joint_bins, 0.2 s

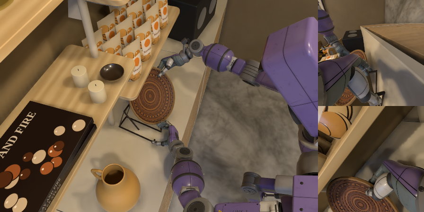R joints 80 41 -14 46 -86 59 -145, 694 -368 159, 30 91 -28, 78 -40 -48, 0, tips 15 35 124, 20 50 126, 5 51 124, -13 47 121. L joints 93 13 -99 74 -34 -20 34, 614 -129 28, 86 -13 -49, 11 99 -7, 67, tips 15 -3 124, 21 -87 125, 4 -84 125, -12 -80 122. Torso joints 237. Camera 405 479 1074, 20 -58 -79, -95 -32 0

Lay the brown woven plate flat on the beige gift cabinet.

131 130 128 121 129 131 125 0 128 128 128 128 128 128 128 128 128 128 128 128 128 128 128 128 128 128 128 139 128 128 128 128 128 128 128 128 128 128 128 128 128
